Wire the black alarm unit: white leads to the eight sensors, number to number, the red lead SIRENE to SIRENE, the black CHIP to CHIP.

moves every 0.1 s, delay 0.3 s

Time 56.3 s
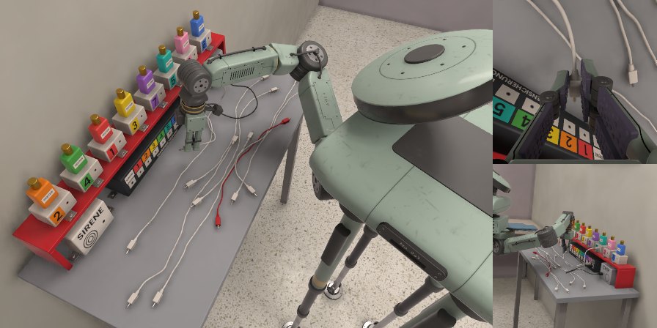C553 R458703422485599495530500405013e545663466

R501502510501518500500
R499502510501519500500
R497503510500519500500
R495505509500518500500e495506502
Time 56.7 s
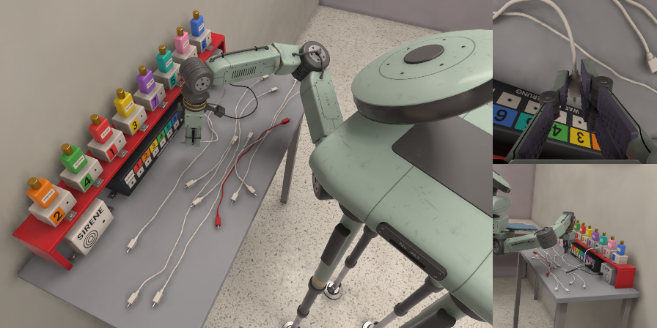C553 R459704427485599499502500400013e547663467

R493506508500517501500e491511503
R488509509500513501500
R482511511500508500500
R480510511500504500500
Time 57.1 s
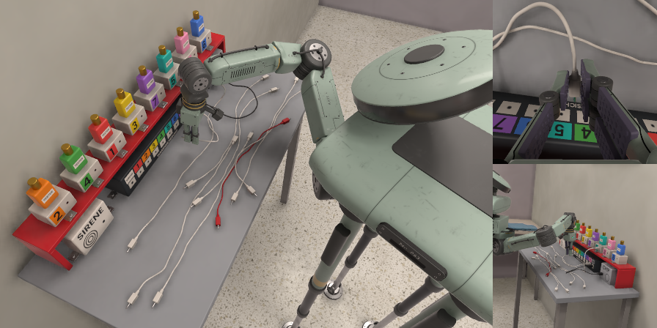C553 R458705431485599504474500403013e547663466

R482507509
R489503506
hold
hold
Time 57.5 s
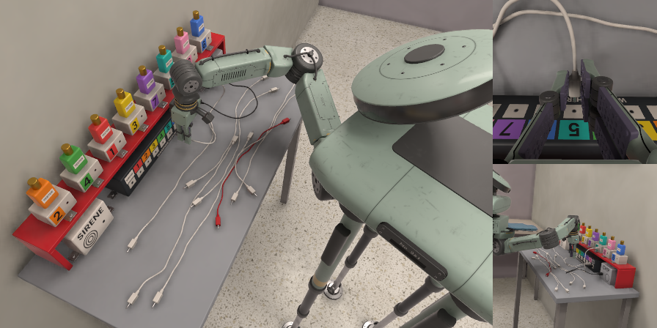C553 R451709435486599506461500408013e541666467

hold
hold
R500500500500501500500
R498500500
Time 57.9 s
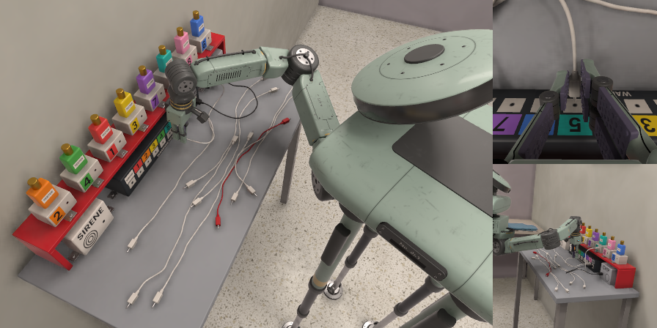C553 R448710437485599506461500408013e539666466

R496500501
R495500501
R495500502
R496500502
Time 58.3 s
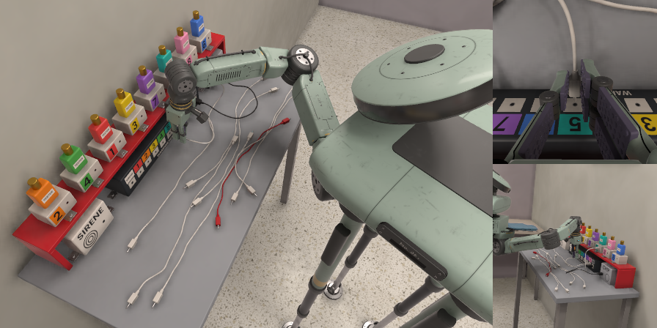C553 R447710437485599506460500408013e539666466

R496500502
R495500502
R494500502
R494500503e497497498
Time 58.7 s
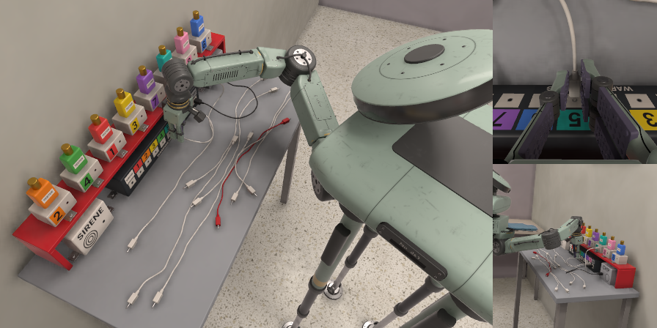C553 R446710437486599506460500408013e537667466

R494500503
R493500503
R491500504
R490500504
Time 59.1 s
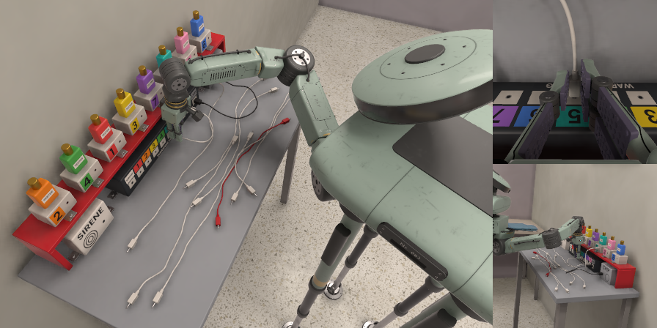C553 R444710438487599506460500408013e536666465

R490500504501501502500
hold
R492500504
hold
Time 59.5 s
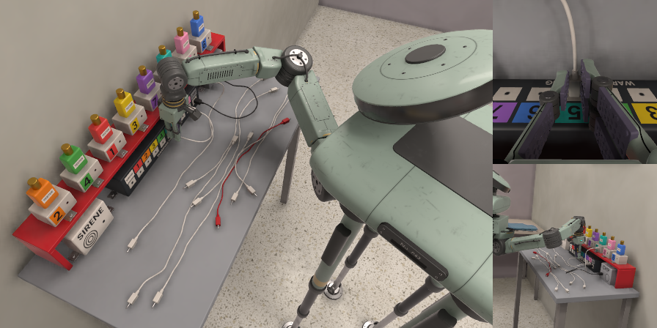C553 R443710438488599506460500408013e534666465

hold
R496500502
R499501500501501503512
R500500500
hold
R500500500
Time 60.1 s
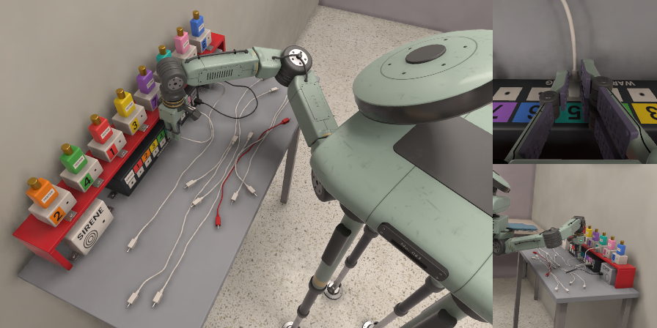C553 R443710438488599506460501408013e534666465

R501499500
R503492498
R508484496500498500500
R516481491500492500500e512491500
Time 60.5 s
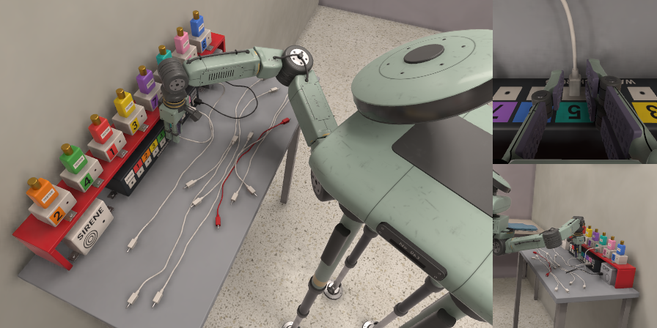C553 R443710438486599507459501409025e535666465

R523483485500486500500e516494502
R518487476500483500500e508497501
R508493468499482499500e495500499
R499497463500481499500e484501496
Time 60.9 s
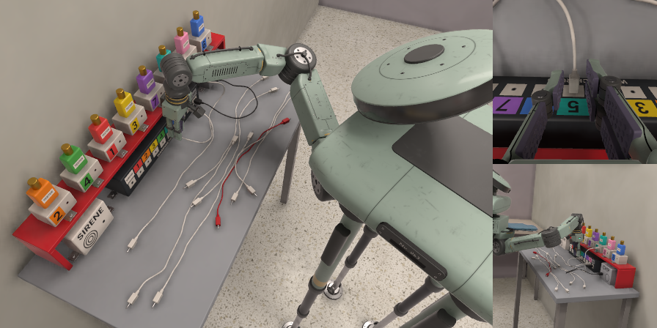C553 R447705436485599506464500407025e538664465

R494499462500481500500e479501494
R490500463500482500500e475501492
R488500464499482500500e473502491
R487500463499481500500e472503490
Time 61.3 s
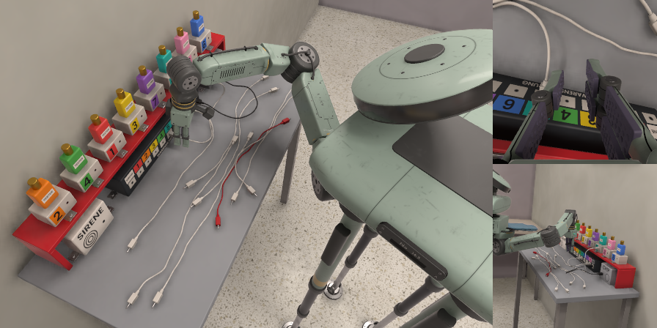C553 R451701423484599502491501400025e537663465

R486500463500481500500e471502488
R485500464500481500500e470502486
R485500465500481500500e471502485
R486500465499482500500e472503484
